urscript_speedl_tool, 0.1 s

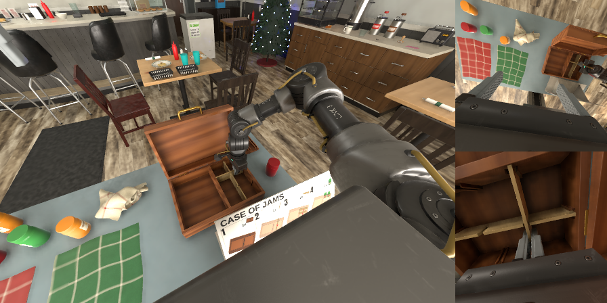R 40 623 418, 0 100 -1, -45 1 90, 4. L -370 75 230, 0 100 0, 90 0 43, 110. Base. Head -26 49. Camera 671, 0 75 66, 100 0 0

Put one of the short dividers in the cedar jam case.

speedl(in_tool([-0.002, -0.009, 0.024, 0.00, 0.00, 0.00]), a=5) # right
rq_move(255) # right
speedl(in_tool([0.000, 0.000, 0.000, 0.00, 0.00, 0.00]), a=5) # left
rq_move(0) # left
set_base([0.000, 0.000, 0.00])
set_head([0.00, 0.00])
